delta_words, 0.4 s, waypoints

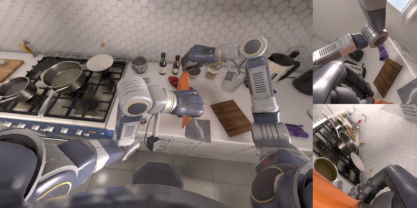R 135 366 428, -29 90 34, -90 -37 21, 0, tips 15 41 123, 23 53 125, 6 52 124, -10 43 56, -22 41 51. L 117 367 198, 26 91 33, -96 26 6, 0, tips 17 -41 123, 23 -53 125, 8 -47 125, -10 -43 56, -22 -42 51. Base. Head 6 57. Camera 1095, 0 84 54, 100 0 0

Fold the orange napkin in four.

R down 12 near 2 tipaway 0t502517493i498490496m499493497r500500500l500500500 L left 1 down 5 near 3 tipaway 0t501481492i498509496m497509495r500500500l500500500 B500500500
